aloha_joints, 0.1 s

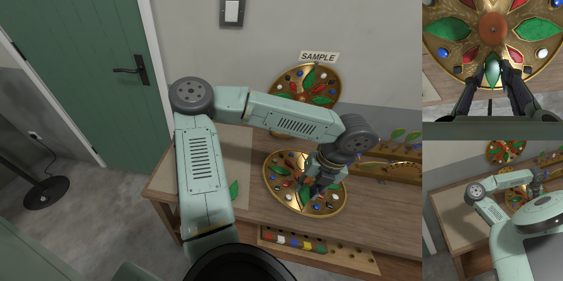R joints -42 109 87 123 72 82 -82, 599 -145 826, 0 0 -100, 3 -100 0, 34. Torso joints 575. Base. Camera 231 33 1308, 65 29 -70, 41 -91 0
[-0.736, 1.903, 1.526, 2.140, 1.263, 1.427, -1.424, 0.29, 0.575, 0.000, 0.000, 0.000]

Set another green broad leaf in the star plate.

[-0.736, 1.903, 1.528, 2.140, 1.265, 1.425, -1.428, 0.22, 0.575, 0.000, 0.000, 0.000]
